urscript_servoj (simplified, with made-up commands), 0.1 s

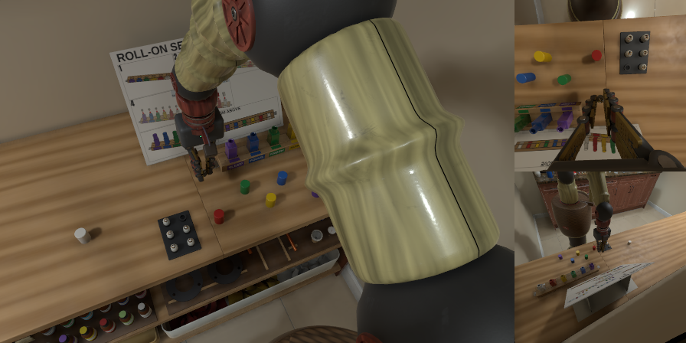R joints -45 21 34 86 1 39 2, 441 416 103, -1 1 -100, -67 74 2, 13. Torso joints 302. Base. Camera 11 172 796, 55 14 -82, 33 -94 6
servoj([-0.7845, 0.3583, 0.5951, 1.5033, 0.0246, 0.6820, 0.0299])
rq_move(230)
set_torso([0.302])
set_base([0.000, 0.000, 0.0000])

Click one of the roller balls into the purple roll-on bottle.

servoj([-0.7184, 0.3999, 0.5529, 1.4333, 0.0121, 0.7509, -0.0258])
rq_move(241)
